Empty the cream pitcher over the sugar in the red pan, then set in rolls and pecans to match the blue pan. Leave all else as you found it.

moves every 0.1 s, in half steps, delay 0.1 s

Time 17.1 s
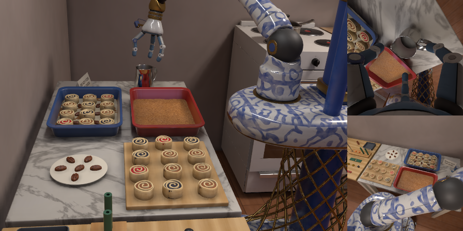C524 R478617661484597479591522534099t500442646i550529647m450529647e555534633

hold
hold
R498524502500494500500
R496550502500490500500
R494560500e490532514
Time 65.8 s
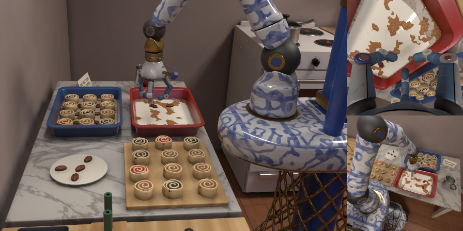C524 R485634576500600501407501463036t500474633i523513632m477513632e536510559

R438500374
R440500374500498500500
R438500374
R438500374498498502500
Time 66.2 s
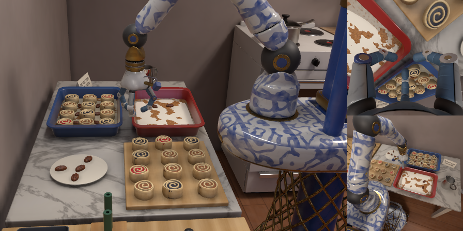C524 R472634549501600501407501463037t500474633i523513632m477513632e529512546

R438500374
R438500374
R438500374
R438500374
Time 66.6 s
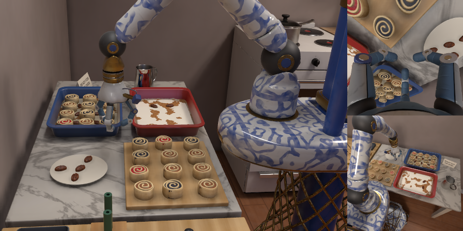C524 R458634522500600500407501462037t500474633i523513632m477513632e521518534

R438500374500498500500
R440504378
R444510386498498502500
R454520406
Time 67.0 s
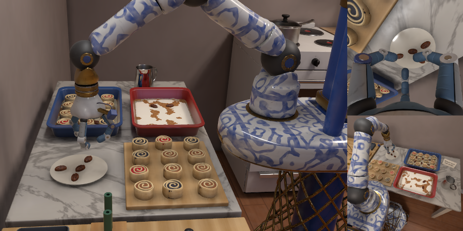C524 R445634496501600501408502462037t500474633i523513632m477513632e513530520

R470532440
R484534472
hold
R498504500
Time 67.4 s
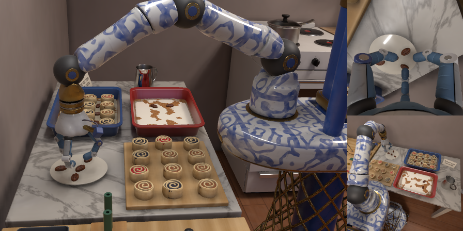C524 R440640484501600500408501461037t500474633i523513632m477513632e508543512

hold
R500500502
R498502502500496500500
R496508500500484500500
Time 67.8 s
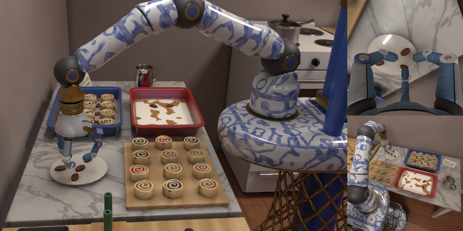C524 R440640484500600500408500461037t500474633i523513632m477513632e508543512

R494516498500474500500
R494522498500474502500
R496530498500480502500
R498538500
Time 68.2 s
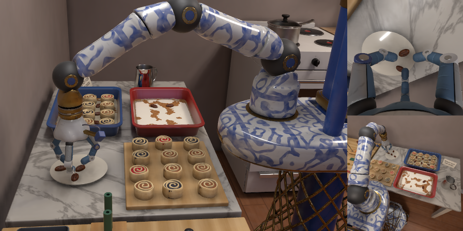C524 R438644484500600500416500446037t500474633i523513632m477513632e506546512

R500544500
R500540500500500500500
R500530500
R500514500
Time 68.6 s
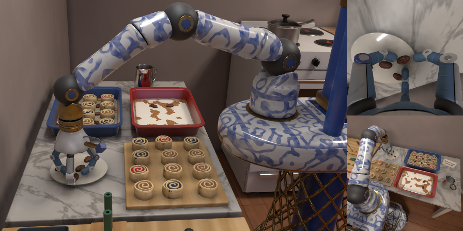C524 R438653484500600500417500444037t500474633i523513632m477513632e504551512

hold
hold
R500502500
R502504498
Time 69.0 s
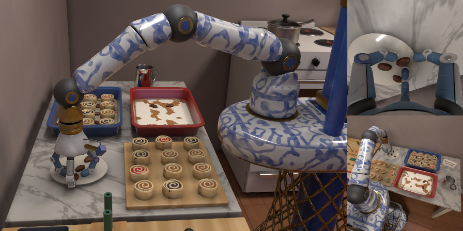C524 R438654484500600500417500444037t500474633i523513632m477513632e504552512

R502506498
hold
Ri501500501m500500501
Rt500499501
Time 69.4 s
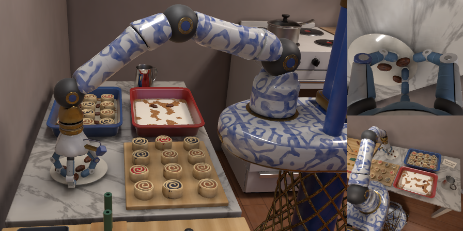C524 R438654484499600500417500444036t500474632i522513632m477513632e504552511

hold
hold
Rt500505501i497498501m504498501
hold
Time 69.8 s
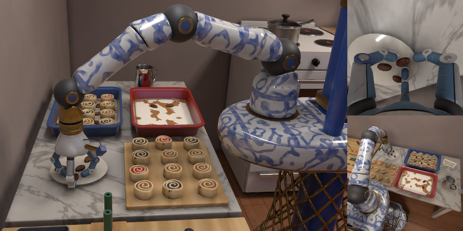C524 R438654484499600500417500444036t500474632i522513632m477513632e504552511

Rt500504500i496498500m504498500
Rt500503500i496497500m504498500
Ri496498500m504498500
Rt500503501i496498501m504498501
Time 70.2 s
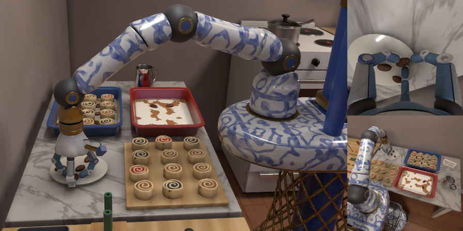C524 R438654483499600500417500444025t500480632i518510632m482510632e504552511

Rt500503501i496498501m504498501
Rt500503501i496498501m504498501
Rt500498500i496497500m499500500
Rt500501498i498499498m502498498
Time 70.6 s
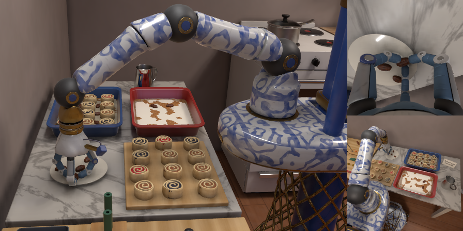C524 R438654484499600500417500444019t500482633i514508633m485509633e504552511

Rt500502498i497498497m504497497
Ri499499499m504498498
R500500500
R500492500
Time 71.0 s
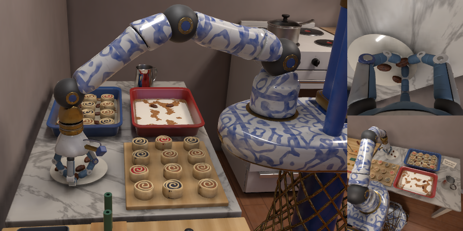C524 R438654483499600500417500444018t500481632i514508632m485509632e504552511

R500472500
R500446502
R508428518
R520418544
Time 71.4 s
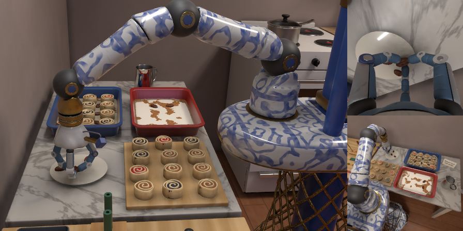C524 R438646484499600500417500444018t500481632i514507632m485509632e505549512

R534428576500500498500
R546456602
R552484616
R556496620i498500499m503496498
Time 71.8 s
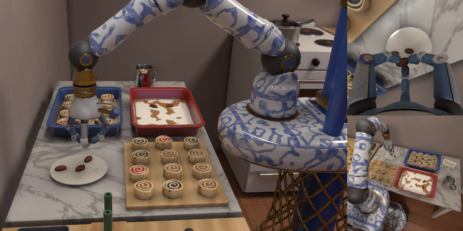C524 R446634501499600500417499444018t500481632i514507632m485509632e512531521

R556498620
R554500620
R554500620
R556500620
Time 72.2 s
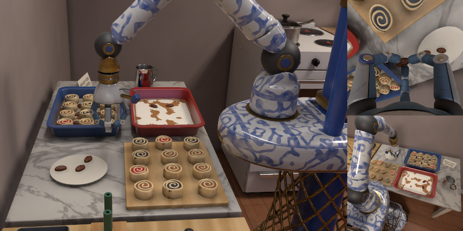C524 R458634526500600500417499444018t500481632i513508632m485509633e519520534

R556498618
R554500618
R554500618
R554500618
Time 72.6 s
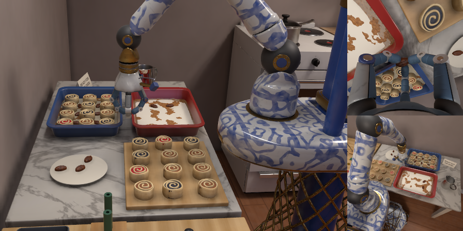C524 R470634552500600500417500444018t500481632i513508632m485509633e526514547

R554498618500500498500
R552498618
R552502612
R548508604
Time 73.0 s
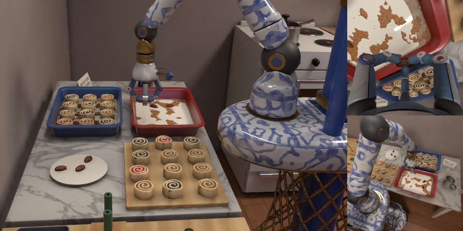C524 R482634577500600499417500444018t500481632i513508632m485509633e533511558

R538516582
R524526552
R512524526
hold
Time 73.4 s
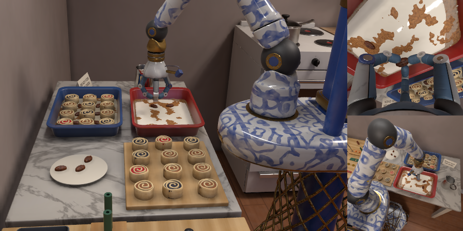C524 R489638592500600499417500444018t500481632i513508632m485509633e536513567

R500502502
hold
hold
R498522496
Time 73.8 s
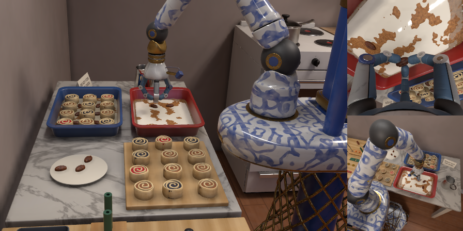C524 R489639592500600500417500444018t500481632i513508632m485509633e535514568

R498542492t500503498i500499500m504496497
R498552494
R500550498500500502500
R500544500
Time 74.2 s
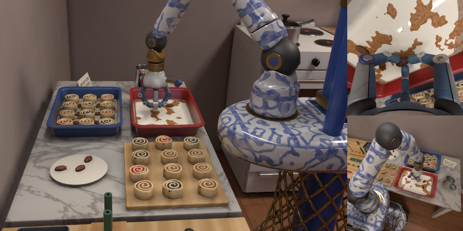C524 R489648591501600500417500444018t500481632i513507632m485509632e531518570

R500534500
R500520498
Rt500503499i497499499m504497498
hold
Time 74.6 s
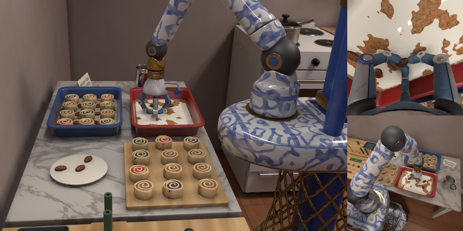C524 R489653591500600500417500444018t500481632i514507632m485509632e527522572

hold
R500502500
hold
Rt500501499i500500499m501499499
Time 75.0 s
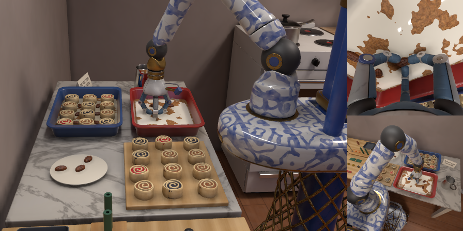C524 R489653591500600500417500444018t500481632i513507632m485509632e527522572

R500500500t500496500i506504500m496502500
Rt500493500i509506501m492504500
Ri509505501
Rt500494501m494504501
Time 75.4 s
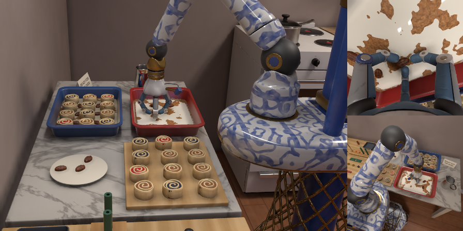C524 R489653591500600500417500444029t500476632i519511632m481511632e527522572

Rt500497500m497502500
Rt500499500
hold
hold
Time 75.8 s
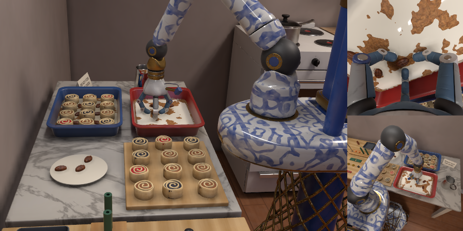C524 R489653591500600500417500444037t500473632i523513632m477513632e527522572

Rt500501500
hold
hold
hold
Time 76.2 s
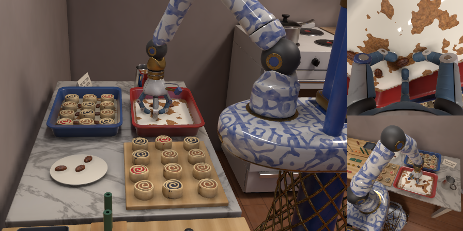C524 R489653591500600500417500444037t500474632i523513632m477514632e528522572

R500494500
R500468500
R498438496
R486418472500494500500
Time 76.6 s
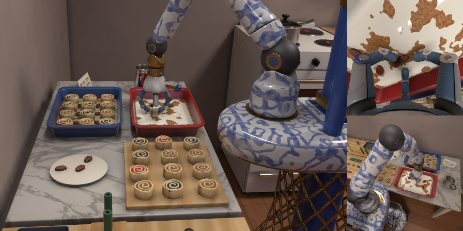C524 R488649591500600500417500444037t500474632i523513632m477514632e529520571

R470416444500486498500
R452442414500478498500
R442472394500474500500
R436492384500474500500
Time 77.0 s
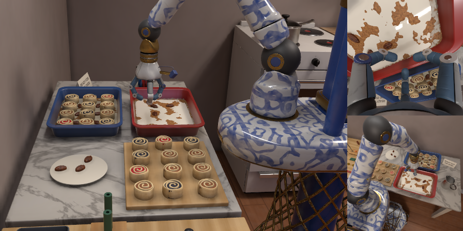C524 R481635578500600500424500435037t500474632i523513632m477514632e534512562

R436498382498472500500
R436502382498472500500
R438502382500472500500
R438500382500472500500
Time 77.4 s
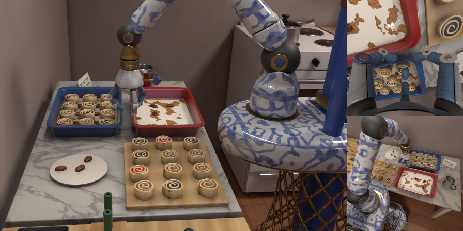C524 R467634553500600500439500421037t500474632i523513632m477514632e527515552

R436500384498472500500
R436500384498472502500
R438502386500472502500
R444508392500474502500
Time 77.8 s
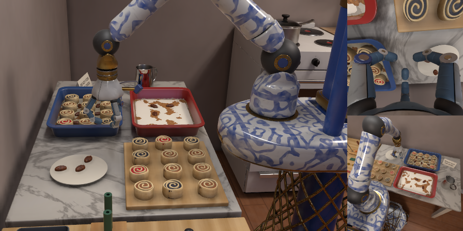C524 R453634528501600500457500410037t500474632i523513632m477514632e518522542

R450516408498478502500
R466528438498486502500
R482534468500494500500
R494524488500498500500
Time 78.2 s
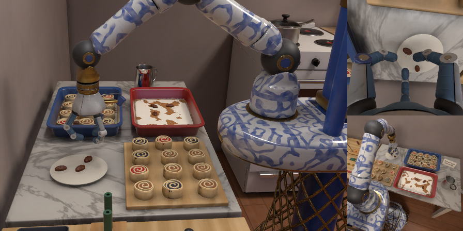C524 R444639511501600500469500405037t500474632i523513632m477514632e510532533

hold
hold
hold
R498518502500504502500
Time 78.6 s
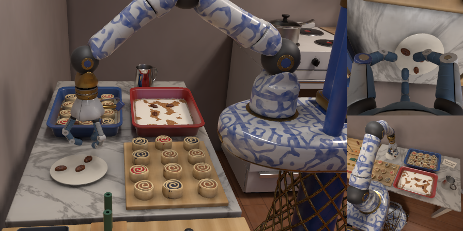C524 R444641510501600500470500405037t500474632i523513632m477514632e508534532

R498538500500510502500
R498550500500514502500
R498548500500514502500
R500540500500510500500
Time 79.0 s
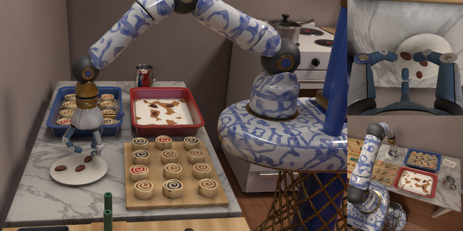C524 R443649510500600500463500407037t500474632i523513632m477514632e506537531

R500530498500508500500
R500518500
R500506500
Rm500500501
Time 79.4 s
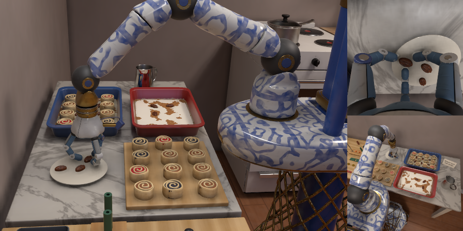C524 R443654510500600500458500409037t500474632i523513632m477513632e504541530

hold
Rt500502501i498500501m502499501
Rt500505501i496498501m504498501
Rt500504500
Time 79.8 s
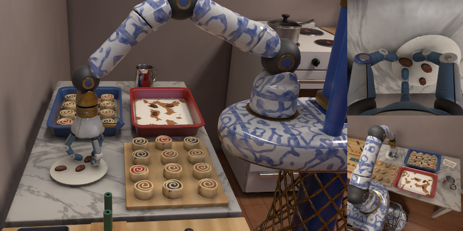C524 R443654510499600500458500409035t500475633i522513632m478513632e504541530

Rt500504500i496498500m504497500
Rt500503500i496498500m504497500
Rt500503500i496498500m504498500
Rt500503500i496498500m504498500
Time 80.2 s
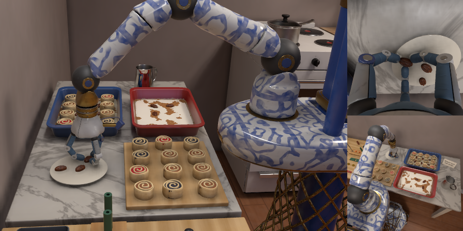C524 R443654510500600500458500409024t500480632i517510632m483510632e504541530

Rt500503500i496498500m504498500
Rt500503500i500500501m501499500
Rt500500499i498499499m502499499
R500502502t500501498i496498497m504498497
